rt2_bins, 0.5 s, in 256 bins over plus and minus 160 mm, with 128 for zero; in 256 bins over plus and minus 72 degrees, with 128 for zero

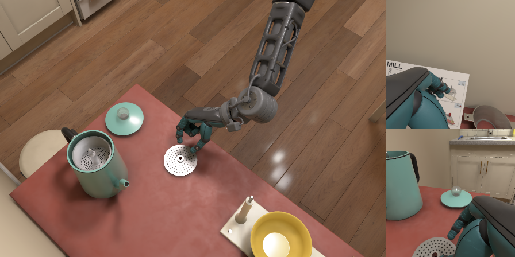R 392 -505 57, 56 1 -83, 1 -100 0, 16, tips 14 25 124, 15 68 125, 6 44 74, -10 40 66. L 486 13 338, 23 -61 -76, -93 -37 2, 96, tips 15 12 123, 21 -106 124, 4 -106 125, -13 -107 122. Camera 705 -238 915, -37 -29 -88, -65 76 2

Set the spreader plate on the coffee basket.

0 144 128 105 127 128 127 214 128 128 128 128 128 128 128 128 128 128 128 128 128 128 128 128 128 128 0 128 128 128 128 128 128 128 128 128 128 128 128
